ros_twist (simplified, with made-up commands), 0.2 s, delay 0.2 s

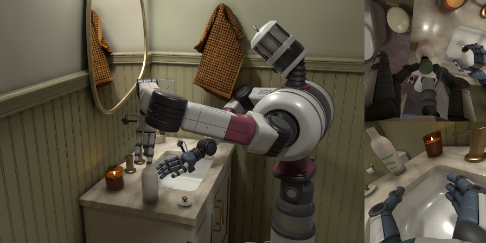R 555 67 166, 34 90 -26, 89 -40 -23, 89, tips 0 -55 145, 23 53 147, 0 53 147, -23 53 146. L 509 258 342, 0 0 -100, 34 -94 0, 24, tips 0 23 144, 23 -84 143, 0 -19 146, -23 -84 143. Camera -231 1289 851, 48 -82 -30, -86 -50 0

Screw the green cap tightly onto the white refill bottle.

right_twist: {linear: {x: -0.090, y: 0.191, z: 0.052}, angular: {x: 0.18, y: -0.44, z: 0.03}}
right_gripper: {position: 0.090}
right_thumb: {thumb_x: 0.000, thumb_y: 0.000, thumb_z: 0.000}
right_index: {index_x: 0.000, index_y: 0.000, index_z: 0.000}
right_middle: {middle_x: 0.000, middle_y: 0.000, middle_z: 0.000}
right_ring: {ring_x: 0.000, ring_y: 0.000, ring_z: 0.000}
left_twist: {linear: {x: 0.000, y: 0.000, z: 0.000}, angular: {x: 0.00, y: 0.00, z: 0.00}}
left_gripper: {position: 0.010}
left_thumb: {thumb_x: 0.000, thumb_y: 0.000, thumb_z: 0.000}
left_index: {index_x: 0.000, index_y: 0.000, index_z: 0.000}
left_middle: {middle_x: 0.000, middle_y: 0.000, middle_z: 0.000}
left_ring: {ring_x: 0.000, ring_y: 0.000, ring_z: 0.000}
